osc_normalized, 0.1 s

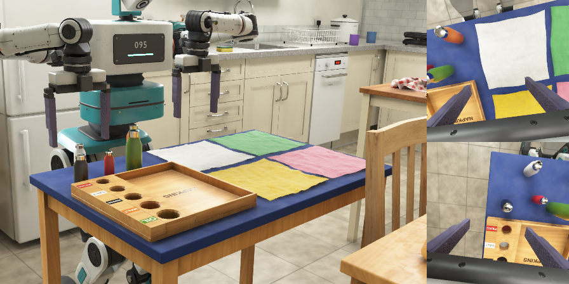R 441 -389 143, 1 0 -100, 3 100 0, 128. L 438 -7 166, 0 0 -100, 6 100 0, 125. Base. Camera 1567 -1006 480, -70 67 -26, 68 73 3

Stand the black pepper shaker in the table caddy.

[-0.024, 0.014, -0.004, 0.007, -0.020, -0.028, -0.37, -0.010, 0.025, -0.005, 0.007, 0.005, -0.071, -0.32, 0.000, 0.000, 0.000]
